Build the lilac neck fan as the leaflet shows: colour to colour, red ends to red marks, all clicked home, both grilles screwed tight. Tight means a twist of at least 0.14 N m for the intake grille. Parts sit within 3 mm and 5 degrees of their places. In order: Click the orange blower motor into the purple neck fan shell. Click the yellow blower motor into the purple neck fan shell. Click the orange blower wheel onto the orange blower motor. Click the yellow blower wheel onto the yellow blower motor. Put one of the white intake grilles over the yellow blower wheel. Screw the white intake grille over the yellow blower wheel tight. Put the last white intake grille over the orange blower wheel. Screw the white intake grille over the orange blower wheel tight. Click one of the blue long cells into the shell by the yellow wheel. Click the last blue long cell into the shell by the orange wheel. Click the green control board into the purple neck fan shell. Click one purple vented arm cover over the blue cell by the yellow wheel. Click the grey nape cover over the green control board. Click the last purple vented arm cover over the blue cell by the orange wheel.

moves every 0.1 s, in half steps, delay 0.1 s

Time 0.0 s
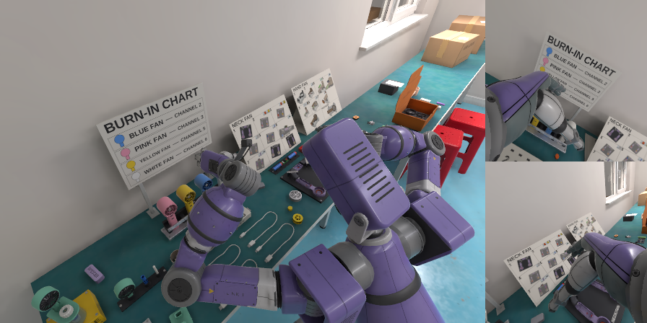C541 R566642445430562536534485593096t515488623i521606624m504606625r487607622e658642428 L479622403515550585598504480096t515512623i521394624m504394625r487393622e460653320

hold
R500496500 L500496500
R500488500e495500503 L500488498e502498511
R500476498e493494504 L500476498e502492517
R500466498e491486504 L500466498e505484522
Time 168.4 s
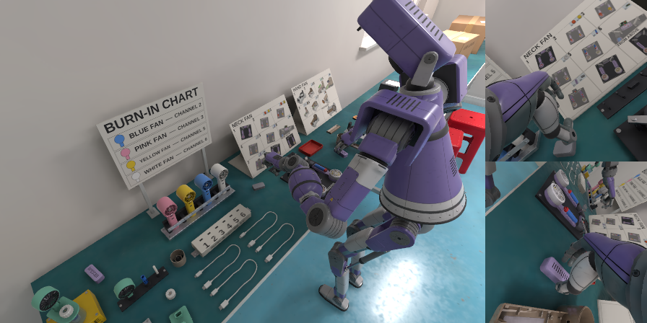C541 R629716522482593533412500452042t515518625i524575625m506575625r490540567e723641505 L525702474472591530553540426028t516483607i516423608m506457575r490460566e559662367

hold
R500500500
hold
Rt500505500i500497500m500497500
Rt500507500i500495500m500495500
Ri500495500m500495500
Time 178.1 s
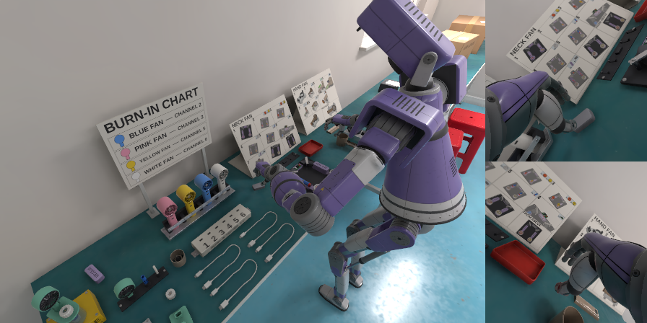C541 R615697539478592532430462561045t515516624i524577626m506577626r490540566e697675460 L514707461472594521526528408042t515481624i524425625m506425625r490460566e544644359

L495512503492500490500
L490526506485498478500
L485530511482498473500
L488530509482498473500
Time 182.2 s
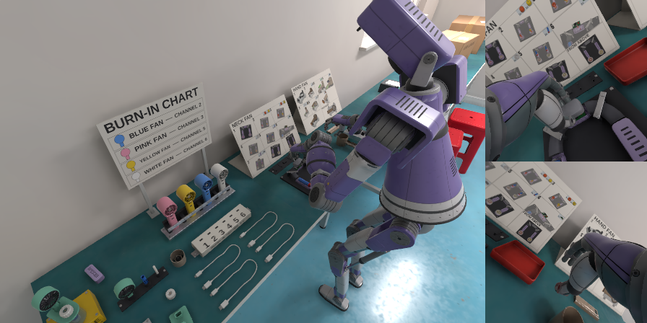C541 R615697539478592532430462561045t515516624i524577626m506577626r490540566e697675459 L563709492499600501570501429025t515474624i523434625m506435625r490458556e569674400

hold
hold
hold
L500520500
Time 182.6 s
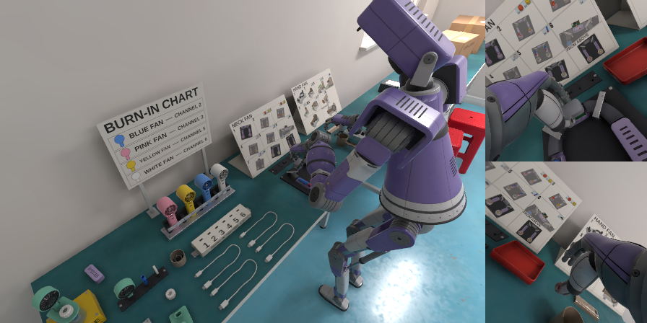C541 R615697539478592532430462561045t515516624i524577626m506577626r490540566e697675460 L563709492500600500570500429025t515474624i523434625m506435625r490458556e569674400

L500536500t503464485r500499499
L500536500500502500500
L500520502
L500510500
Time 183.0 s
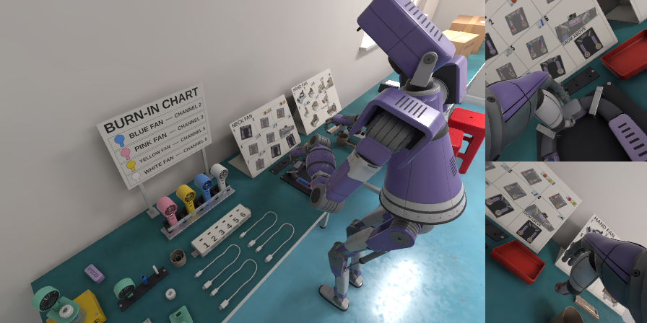C541 R615697539478592532430462561045t515516624i524577626m506577626r490540566e697675460 L563715492500600500570500428025t515474624i523434625m506435625r490457555e570675399

L500504500
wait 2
L500506500
L500514500
L500520498
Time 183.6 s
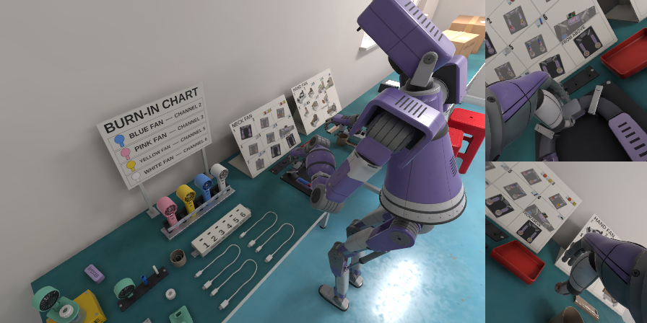C541 R615697539478592532430462561045t515516624i524577626m506577626r490540566e697675460 L563715492500600500569500428025t515474624i523434625m506435625r490457555e570675399

L500524498
L500524498
hold
hold
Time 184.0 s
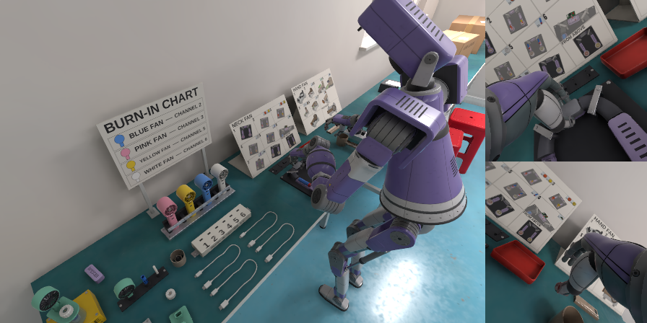C541 R616697539478592532430462561045t515516624i524577626m506577626r490540566e697675459 L563716492500600501570501428025t514475624i523435625m506435624r490457555e570675399

L500514498
L500506498
L500498498
L500494498
L500492498
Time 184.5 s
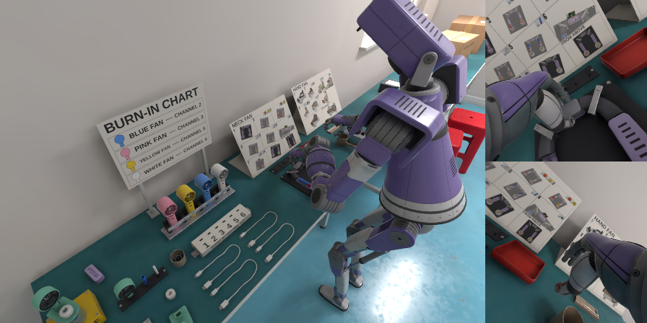C541 R615697539478592532430462561045t515516624i524577626m506577626r490540566e697675460 L563716492500600500570500428025t514474624i523434625m506435625r490457555e570675399

hold
hold
R484472498499498498500 Lt503473491i499514495m500514494
R467442499497496497500 L500494500t501491498i500505499m500505498
R451416497495494497500 Lt500501500i500499500m499500500
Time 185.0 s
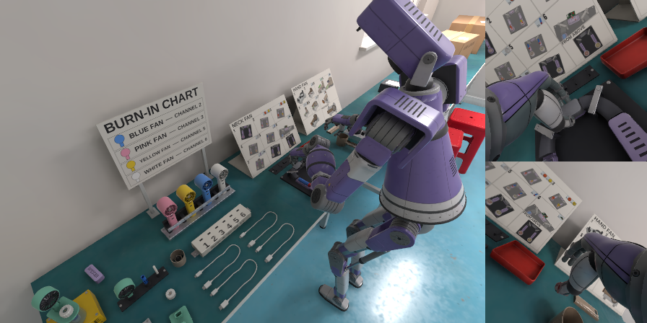C541 R614695539478592531430463560045t515516624i524577626m506577626r490540566e696676461 L563716492500600500570500428025t515474624i523434625m506434625r490457555e570675399

R446408495493494496500 L500492500500502500500t499501500i499499500m499499500
R443402497493494496500 L500474498t499501500i499498500m500498500
R441398496493494496500 L494456492501500502500t500502500i500498500
R441398496492492498500 L476446470508500508500t500505500i500495500m500495500r500501502e476490463
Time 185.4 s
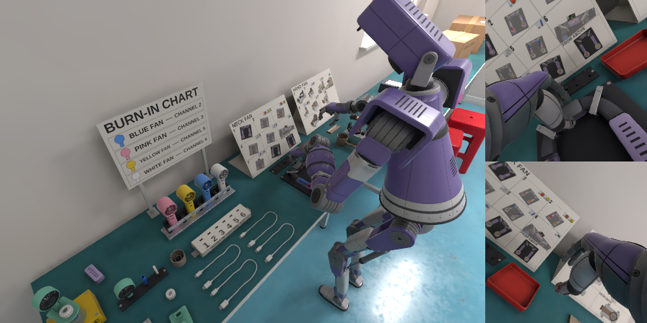C541 R604677539479594527426467559045t515516624i524577626m506577626r490540566e683678475 L563713492500600500569500428029t514476624i523432625m506432625r490457555e570675399

R443404497492492498500 L456450442515500516500t500507500i500494500m500493500r500501505e466482424
R448410496493494496500 L440458422520498519500t500505500i500495500r500501506e466474391
R458426496495496497500 L435468417522498520500r500501505e473464381
R476458498496496499500 L435478417522500520500t501500500r500501505e477454378
